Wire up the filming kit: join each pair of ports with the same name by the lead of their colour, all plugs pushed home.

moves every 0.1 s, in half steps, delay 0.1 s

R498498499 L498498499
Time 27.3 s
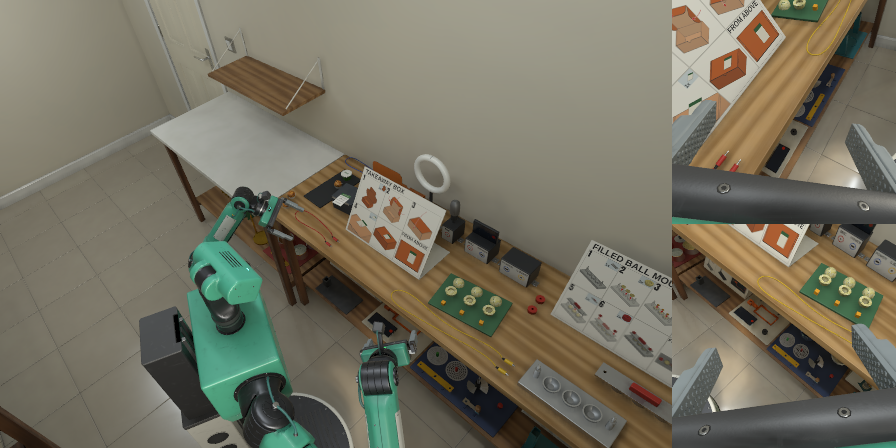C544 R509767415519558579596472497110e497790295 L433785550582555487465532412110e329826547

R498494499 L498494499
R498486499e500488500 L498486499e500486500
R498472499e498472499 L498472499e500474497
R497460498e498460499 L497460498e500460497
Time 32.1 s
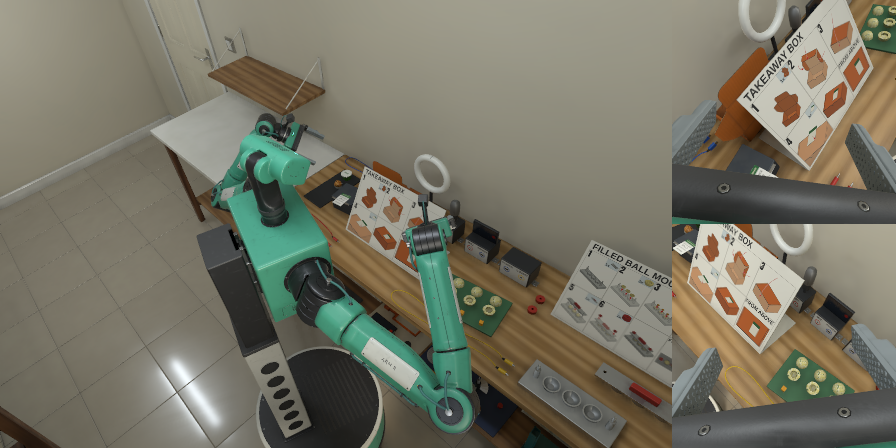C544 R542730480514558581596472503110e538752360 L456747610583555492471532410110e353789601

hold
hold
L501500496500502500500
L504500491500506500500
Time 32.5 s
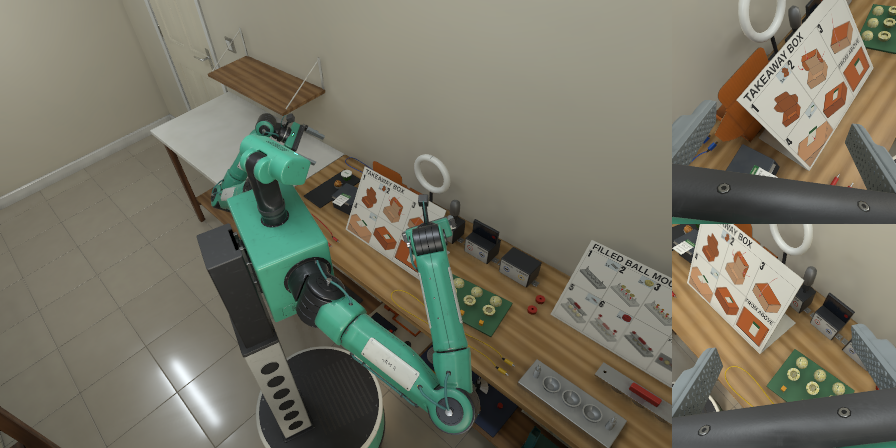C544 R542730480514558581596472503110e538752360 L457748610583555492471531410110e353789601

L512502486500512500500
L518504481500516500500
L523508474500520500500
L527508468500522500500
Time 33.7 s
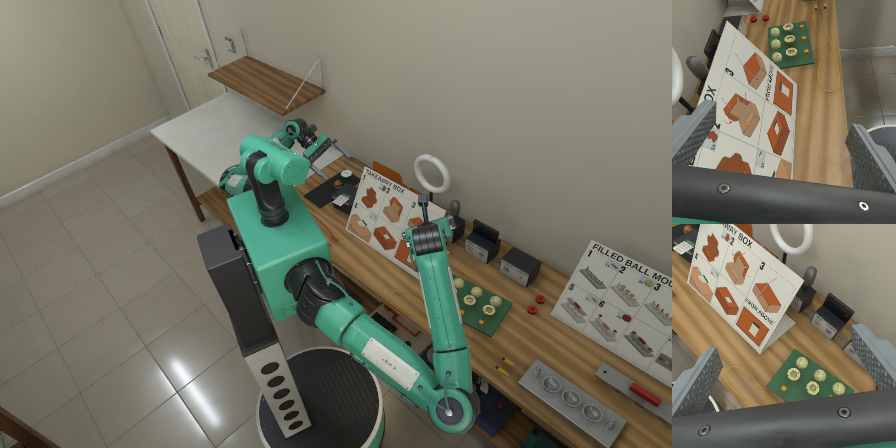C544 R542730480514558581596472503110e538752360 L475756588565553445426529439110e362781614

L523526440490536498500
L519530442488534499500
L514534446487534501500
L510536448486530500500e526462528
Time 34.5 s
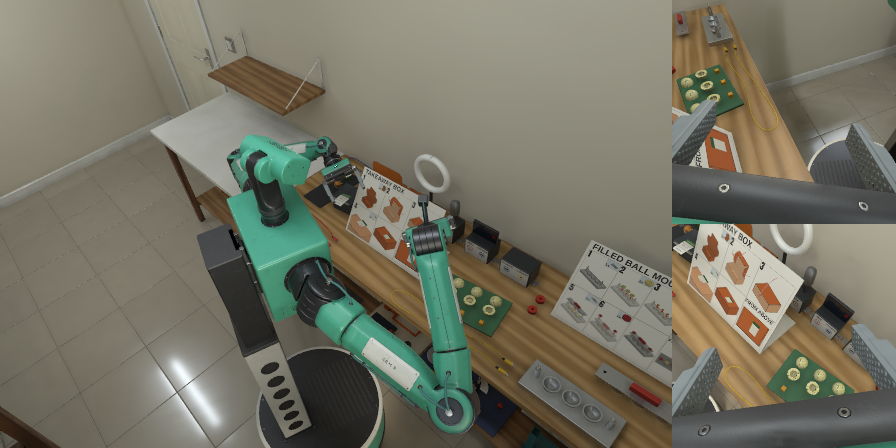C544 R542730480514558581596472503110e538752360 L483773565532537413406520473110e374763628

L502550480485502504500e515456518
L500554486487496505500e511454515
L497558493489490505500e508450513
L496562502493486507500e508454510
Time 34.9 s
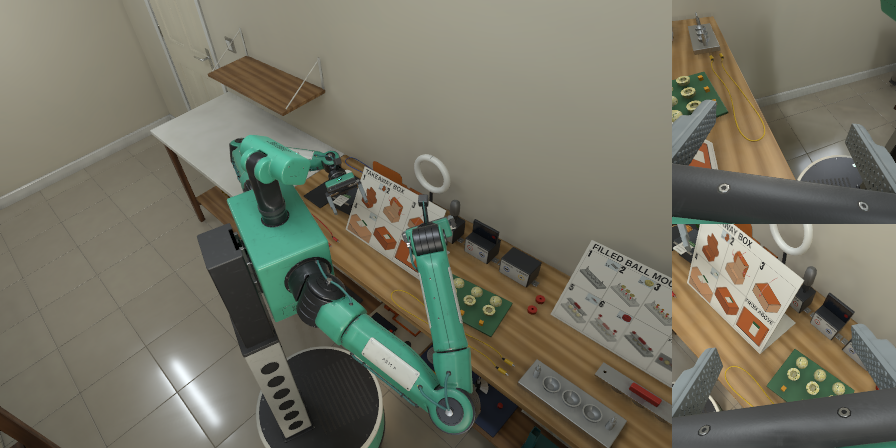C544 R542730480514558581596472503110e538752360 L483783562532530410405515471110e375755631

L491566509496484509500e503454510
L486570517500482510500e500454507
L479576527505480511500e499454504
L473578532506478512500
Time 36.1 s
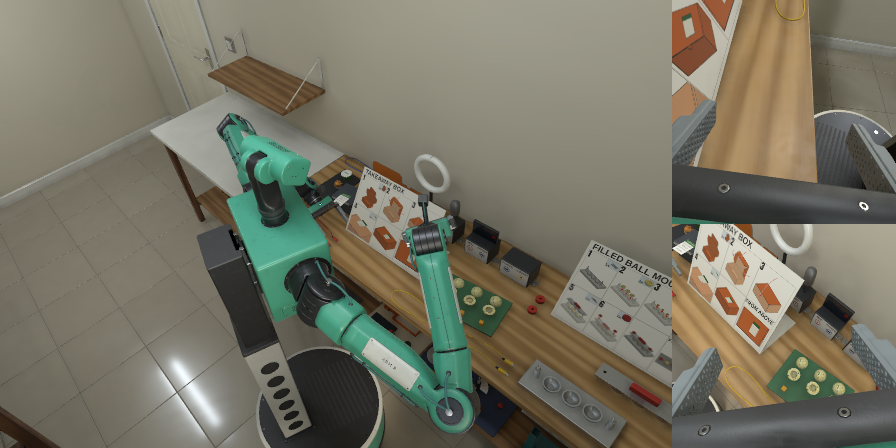C544 R542730480514558581596472503110e538752360 L462828583554554436424500435110e373728631

L443540533514488512500e486480492
L448532529512490511500
L454526524510492510500
L460522518508494510500
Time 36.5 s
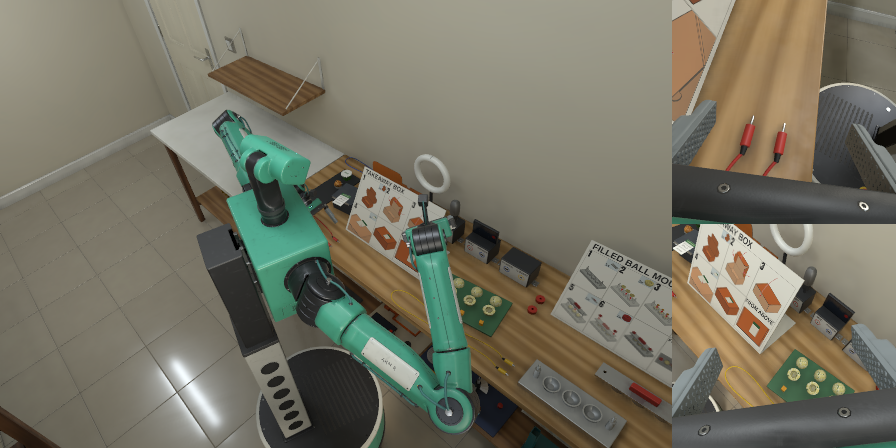C544 R541730480514558581596472503110e538752360 L450837591554565447430500428110e370723630

L468516514507496507500
L479510509505496506500
L488504504
hold
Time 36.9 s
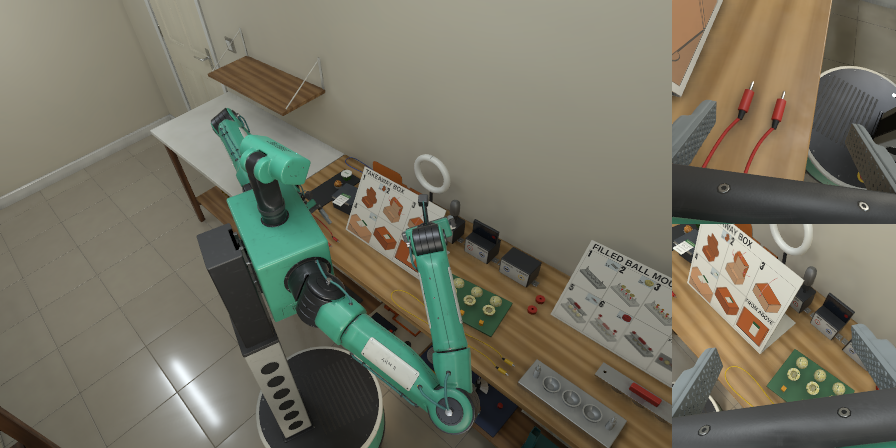C544 R542730480514558581596472503110e538752360 L445840593553570451432500426110e370721629

hold
L498498499
hold
hold
L497498498
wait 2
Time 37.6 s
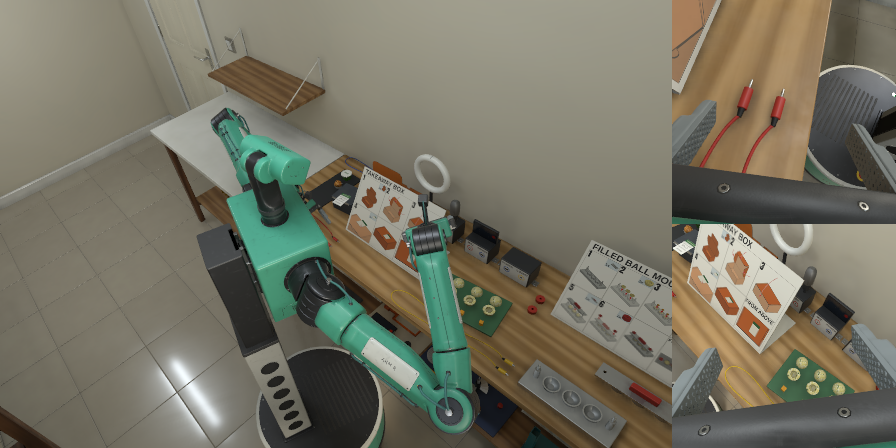C544 R542730480514558581596472503110e538752360 L445840593553570451432500426110e370721629

L500498497501500498460
L500500497501500498460
L502504497500500500460
L503508495500500500460
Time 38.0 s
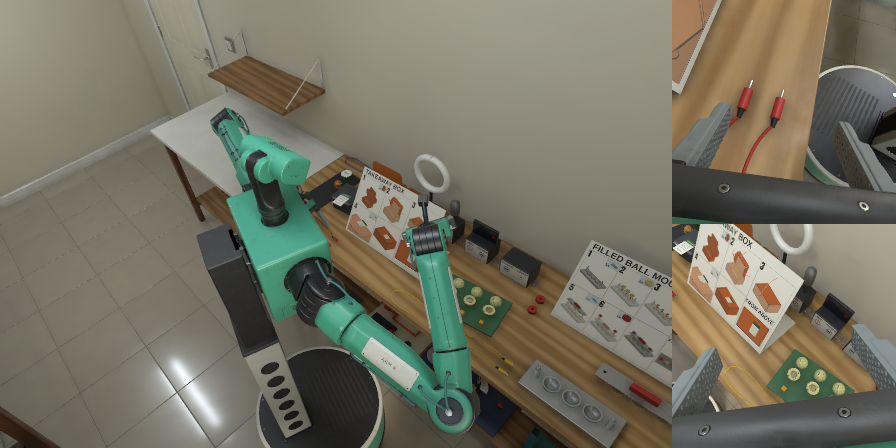C544 R542730480514558581596472503110e538752360 L445840593553569451432500426076e370721629

L503508495500500500467
L503508495500502500500
L506512495
L514526488500504500500
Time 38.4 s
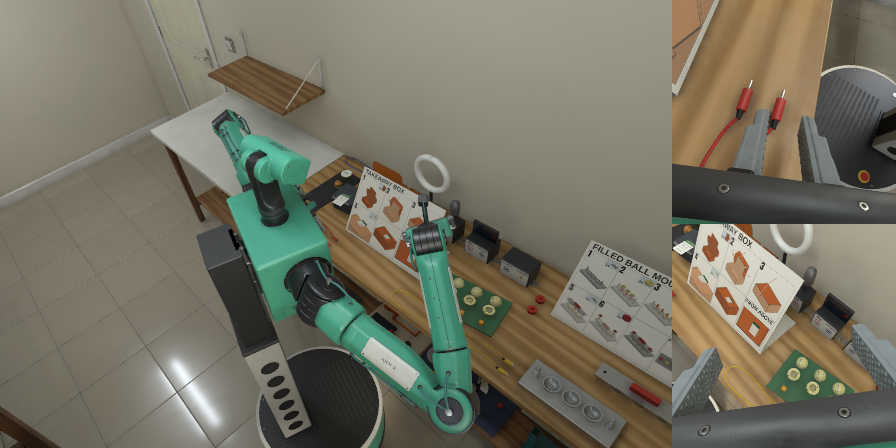C544 R542730480514558581596472503110e538752360 L446842592553569451432500427025e371723630

L521542481500504500500
L523544482501504498500
L519536484
L512524489
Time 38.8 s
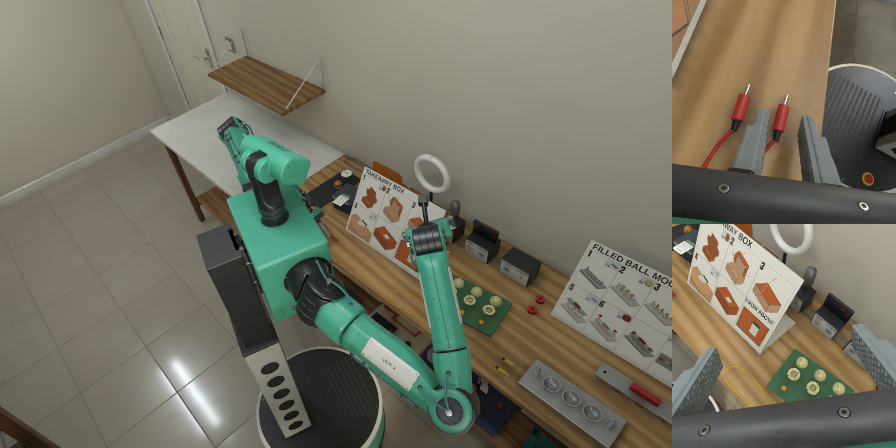C544 R542730480514558581596472503110e538752360 L450849589552569449430500429025e373733632

L508518489
L503512492
L500508497
L498506499
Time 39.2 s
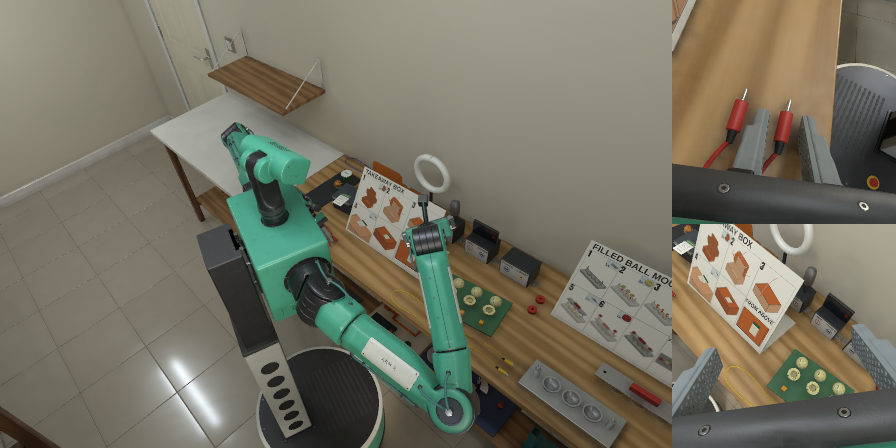C544 R542730480514558581596472503110e538752360 L452854587552569449430501429025e374739632

L498508499
L498508499502500501475
hold
hold
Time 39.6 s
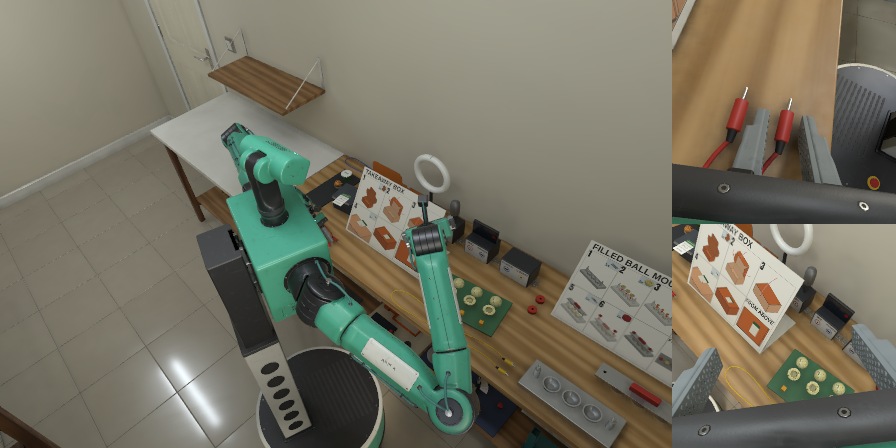C544 R542730480514557581596472503110e538752360 L452854587552569449430500429023e374740632

L500508500500500500500
hold
hold
L520496489500498500500
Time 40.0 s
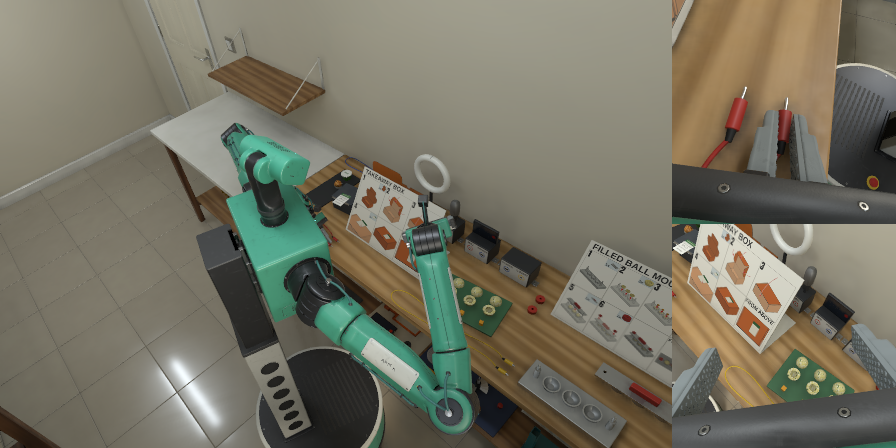C544 R542730480514558581596472503110e538752360 L452854587552569449430500429011e374740632

L543484477498496499500
L568466462495498494500
L575450455491498489500
L577446449485500482500
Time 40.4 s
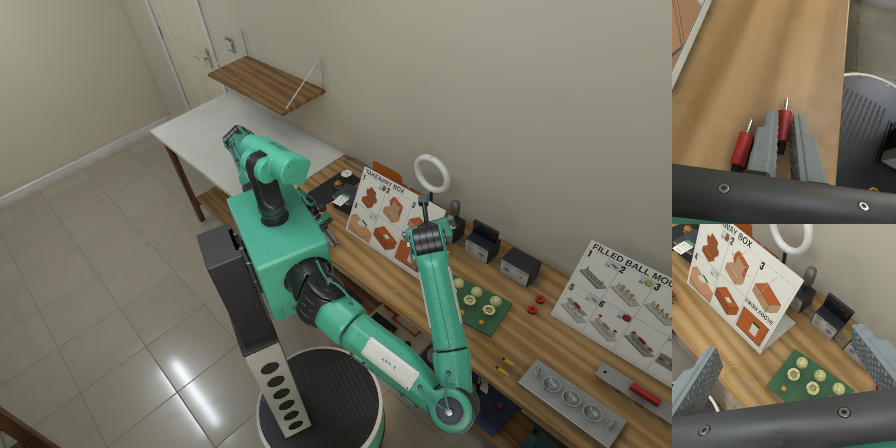C544 R542730480514558580596472503110e538752360 L461851583553567449431500428011e375743632

L577448446482500480500
L576454444482498480500
L573462441481496482500
L571472437480494486500
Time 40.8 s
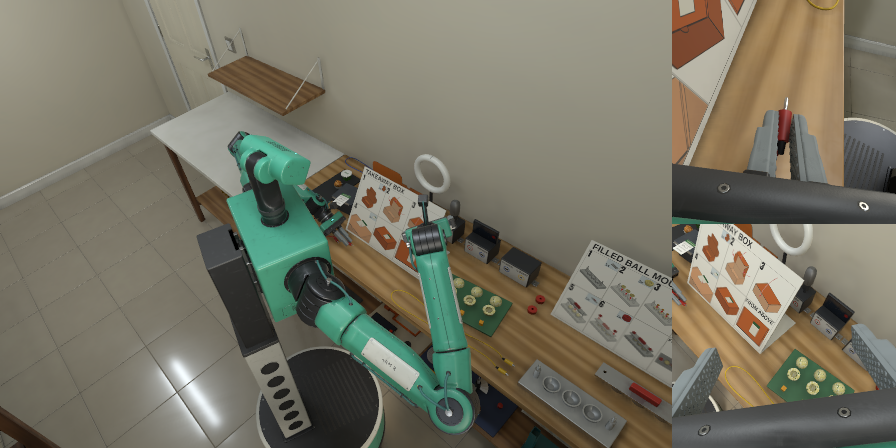C544 R542730480514558581596472503110e538752360 L478840572562553442431501427011e378751632

L572478433481490492500
L572480429482488497500
L572486429486486502500
L574490430490486508500
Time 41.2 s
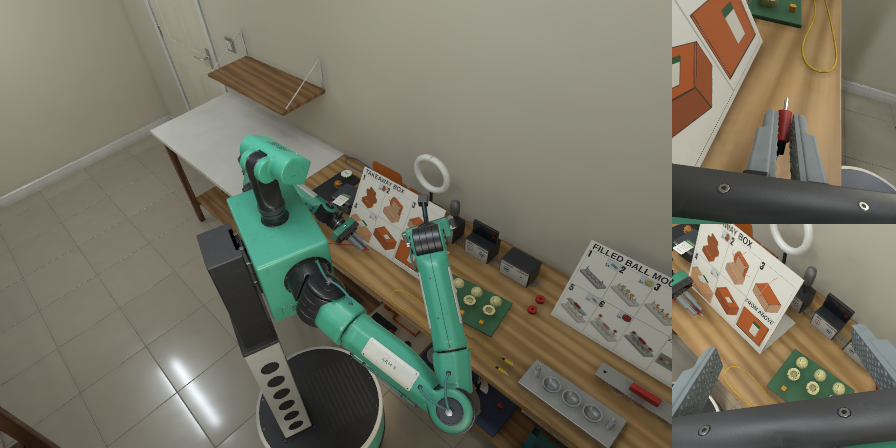C544 R542730480514558581596472503110e538752360 L493836558569541440436495423011e385767631

L577490429491484513500
L579490429493482517500e629524505
L579492429496482519500
L581494430502480521500
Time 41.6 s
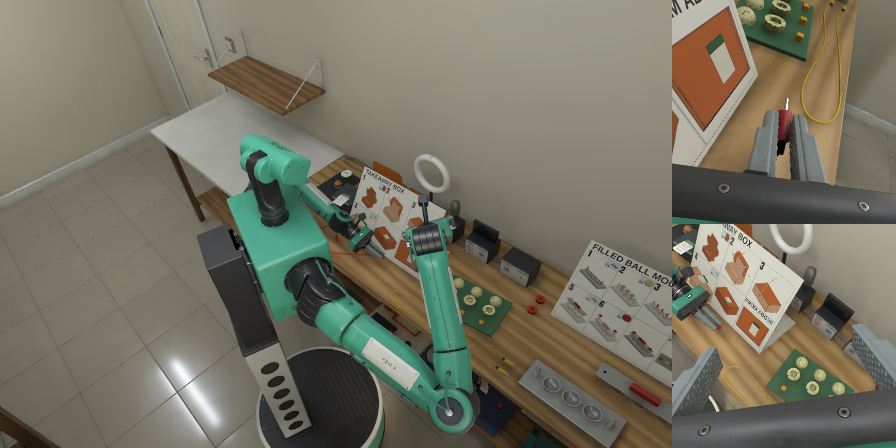C544 R542730480514558580596472503110e538752360 L513834541572543446448482416011e415776632

L587494429507478522500
L591494427508476523500
L593492431509474521500
L596490433512472518500
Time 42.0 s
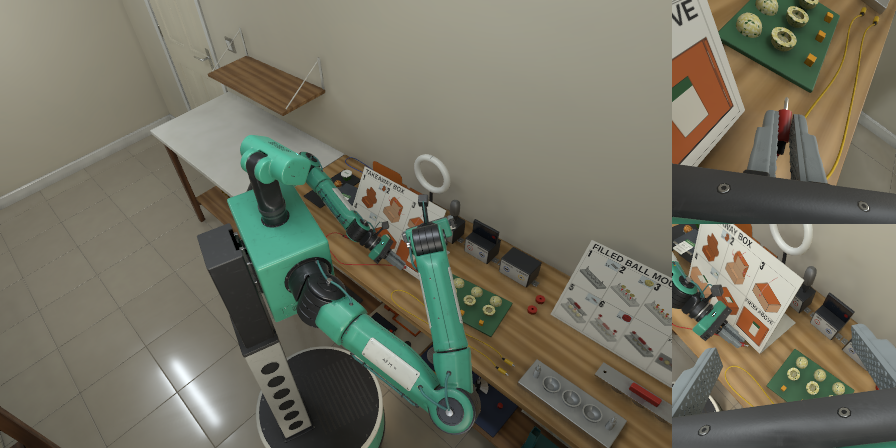C544 R542730480514558580596472503110e538752360 L529833528572555458463478410011e440779626

L601490439514472515500
L605494462518466513500
L610496489522460511500
L605500520526452508500
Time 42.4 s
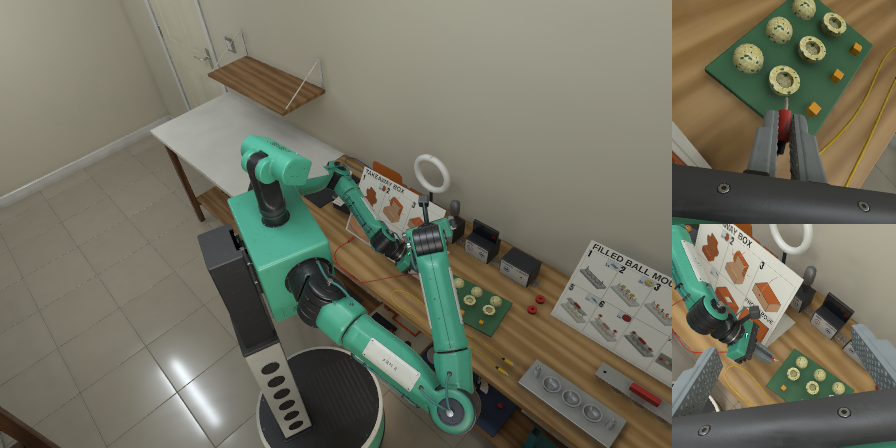C544 R542730480514558581596472503110e538752360 L552832516571567480486485402011e470781609

L601504547530444509500
L595506570531442507500
L591508583531442505500
L578514594528442502500
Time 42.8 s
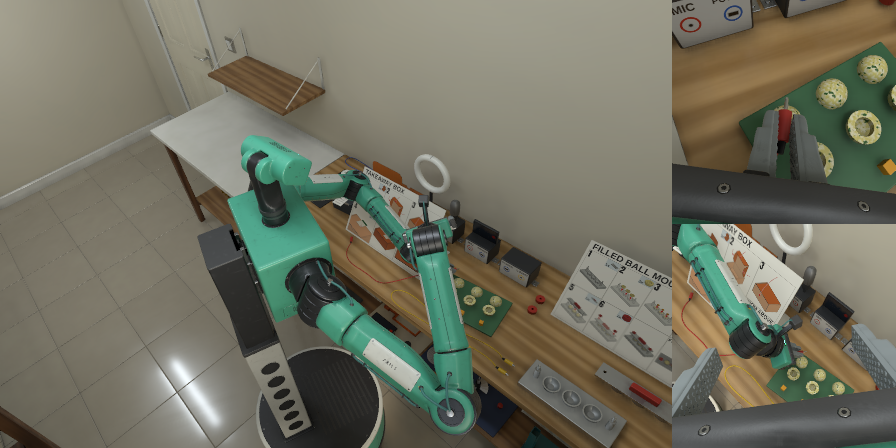C544 R542730479514558581596472503110e538752360 L574833524566572520524505403011e487780590

L561520597525444503500
L536532594519454504500
L516544585512464504500
L503546561506478502500
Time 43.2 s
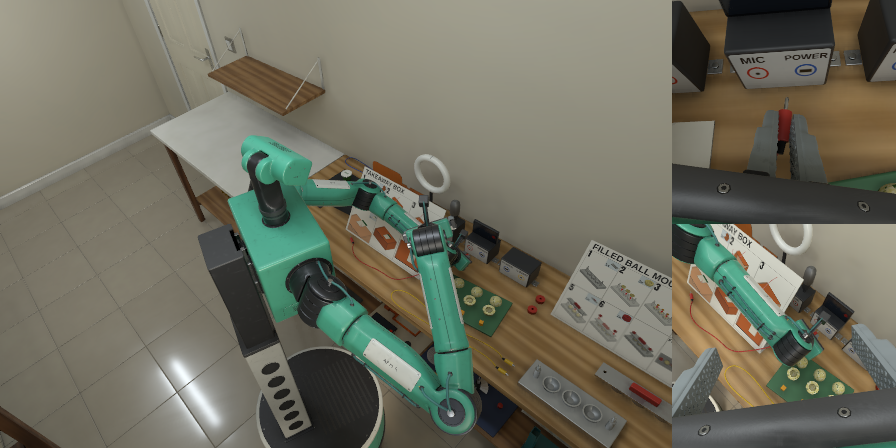C544 R542730479514558581596472503110e538752360 L587837542548568556558523422011e495780576

L499538533
L497522515
hold
hold
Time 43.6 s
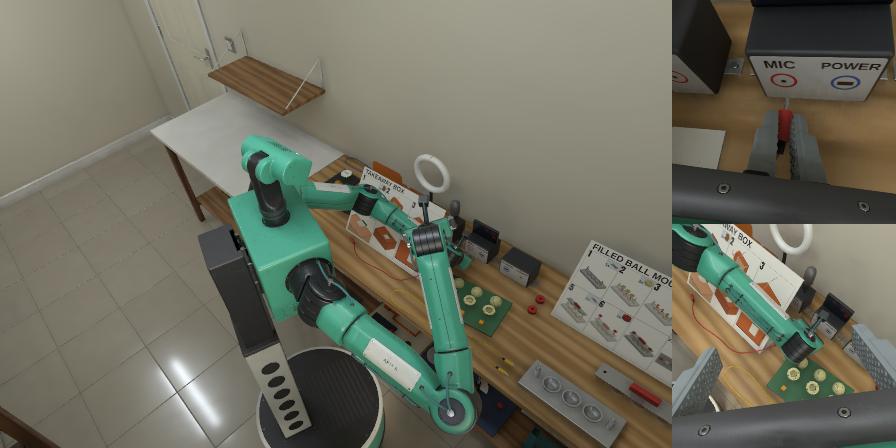C544 R542730480514558581596472503110e538752360 L588845550542566562565526429011e495783573

hold
hold
L498498503
hold
L498498503
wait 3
L498498503
L500498507
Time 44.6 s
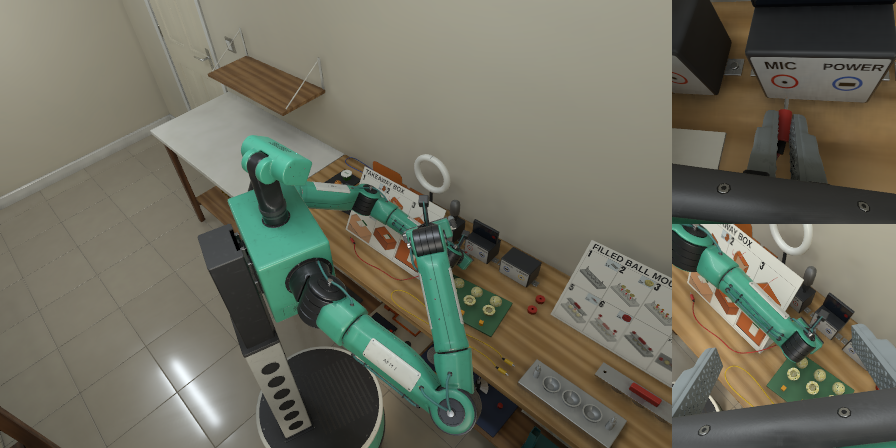C544 R542730480514557581596472503110e538752360 L588845551542566562565526429011e495783573

L500498510500498500500
L502498511
L503498510
L505496511
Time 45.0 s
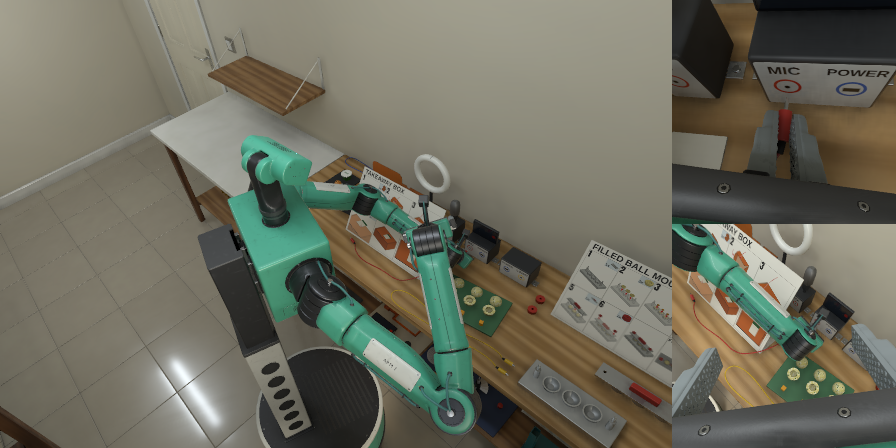C544 R542730480514557581596472503110e538752360 L589846553541566562566526429011e495783573

L506496509
L506498509
L507498507
L506498509
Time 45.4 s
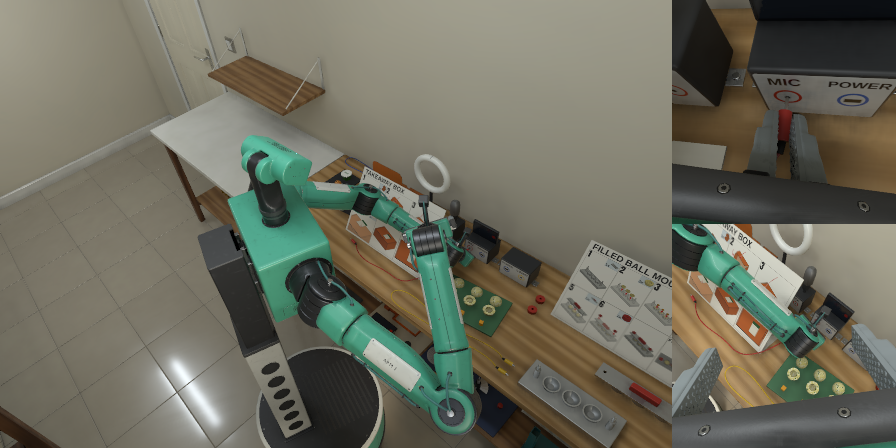C544 R542730480514557581596472503110e538752360 L590845554541566562566526429011e495782573

L506498509
L508500510
L510500514
L508500513
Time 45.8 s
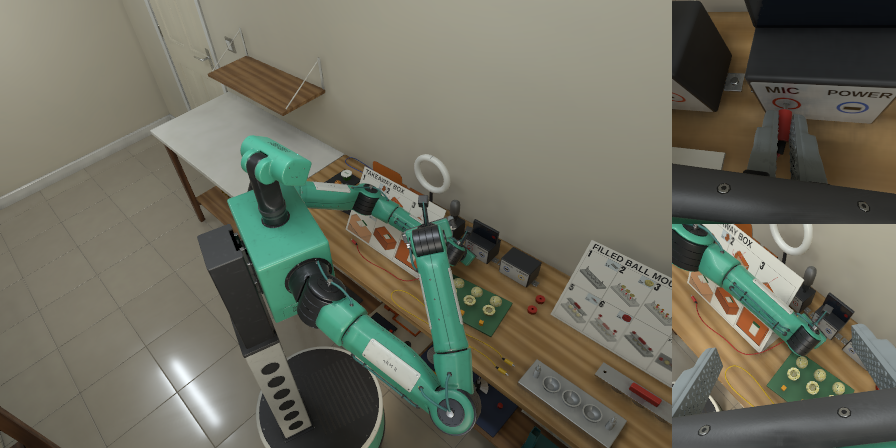C544 R542730479514557581596472503110e538752360 L592845556541567562566526429011e496782573

L511500515
L515500518
L516500519
L499500502500500500500
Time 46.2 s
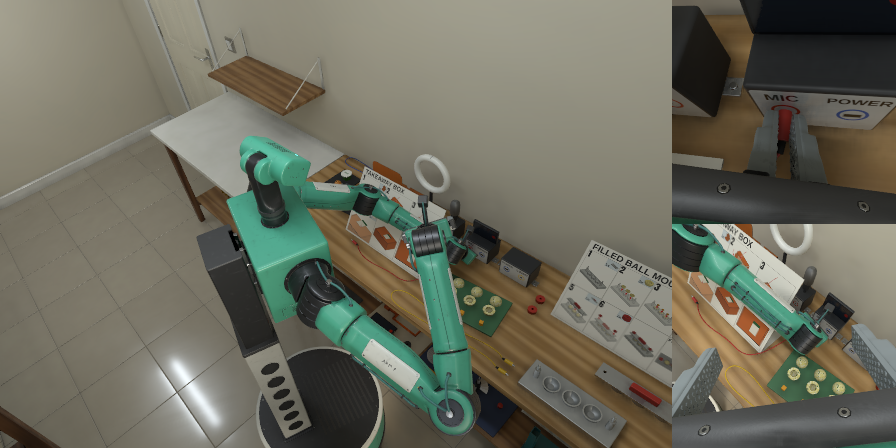C544 R541730479514557581596472503110e538752360 L593845557541567562566526429011e496782572

hold
L498500503501500498500
hold
hold
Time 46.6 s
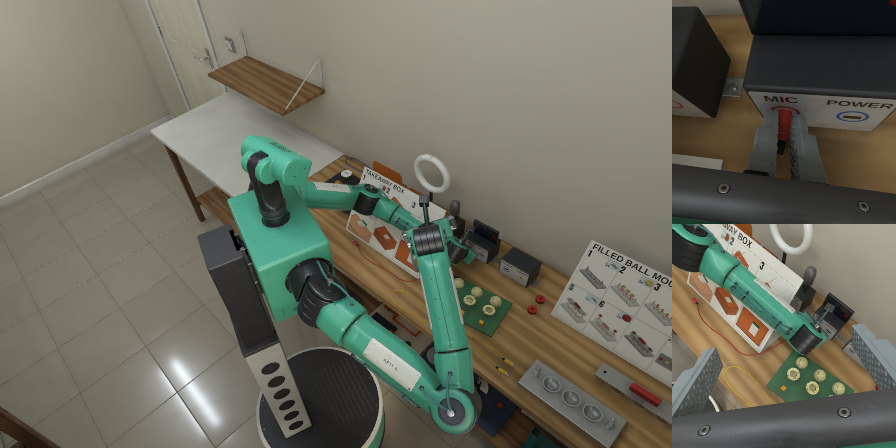C544 R542730480514558581596472503110e538752360 L593846557540567562566526429011e496782572

hold
L496500502
L496500499
hold
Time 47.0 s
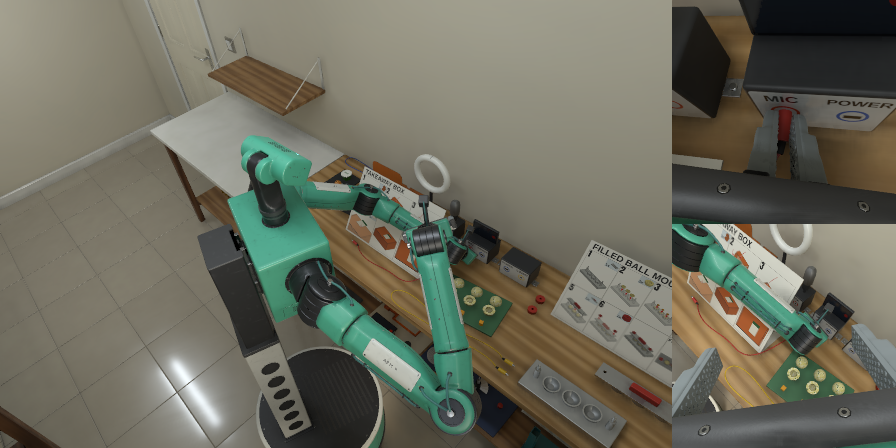C544 R542730479514557581596472503110e538752360 L593846557541567562566526429011e496782572

L496500499500500500500
hold
hold
L496500499500500500517
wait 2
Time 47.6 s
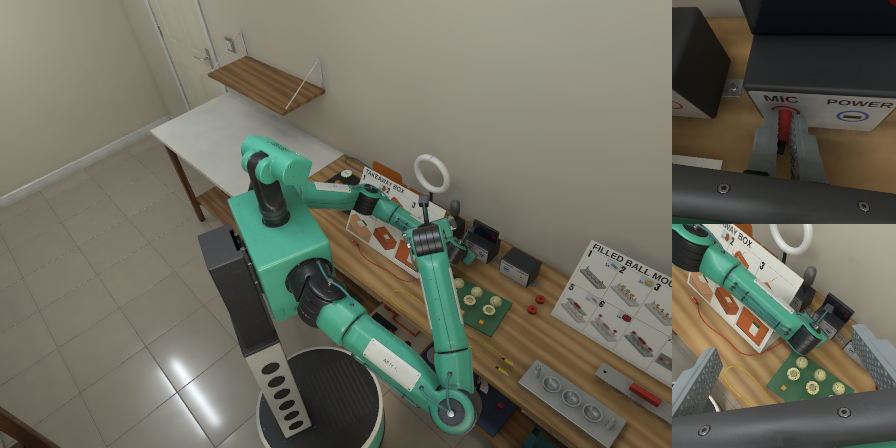C544 R542730480514557581596472503110e538752360 L593846557541566563566526429019e496782572

L497496500
L496494499
L488478486
L480458469498502499500
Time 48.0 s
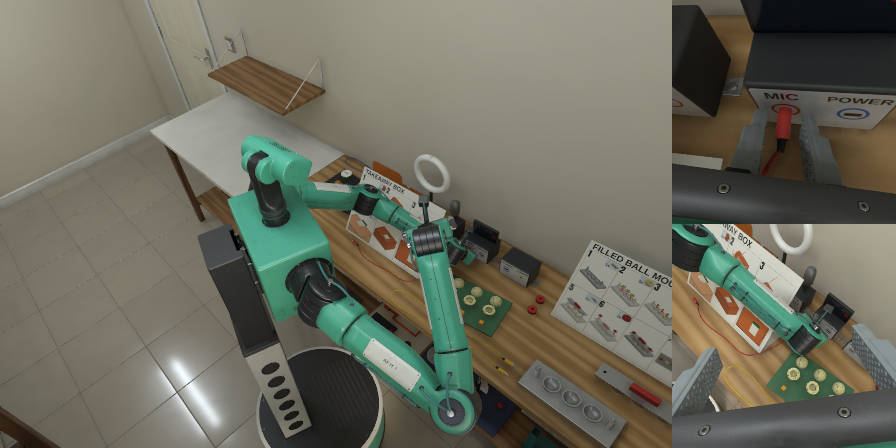C544 R542730479514557581596472503110e538752360 L592846556541566563566526429028e496782572

L472438446495506494500
L465428429488512486500
L458426417478522475500
L452430415471532468500
